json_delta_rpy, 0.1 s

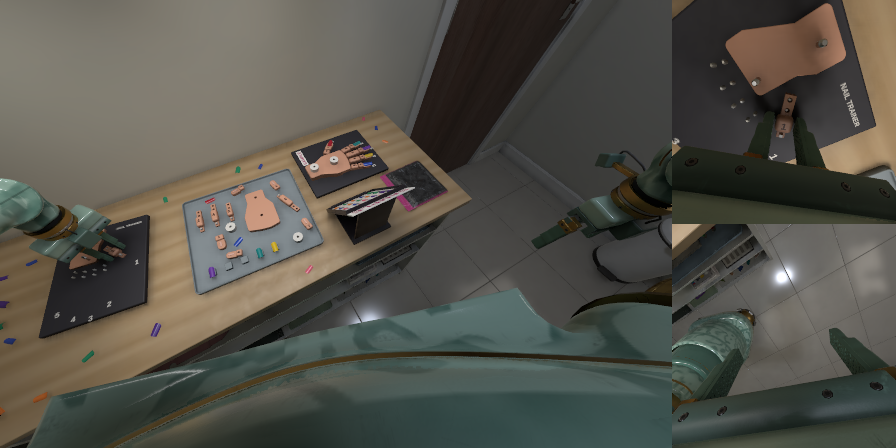R 236 -523 132, 0 0 -100, 0 -100 0, 110. L 461 487 31, 0 0 -100, 84 -54 -1, 26. Base. Camera 133 -14 549, 48 -10 -87, -21 -98 0

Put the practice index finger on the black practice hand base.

{"left": {"position": {"x": 1.1, "y": -2.4, "z": 8.0}, "rotation": {"roll": -0.1, "pitch": 0.0, "yaw": -0.5}}}
